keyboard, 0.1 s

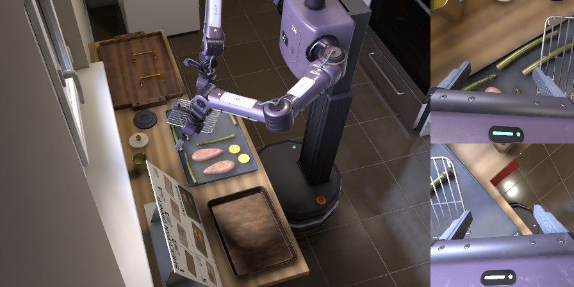R -63 1509 1523, -12 98 15, 30 -11 95, 109. L -142 1512 1262, -42 91 3, 30 11 95, 109. Base. Camera 1592, -1 78 63, 100 1 0

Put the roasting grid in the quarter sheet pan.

R> a6 q2 L> d2 s2 q2
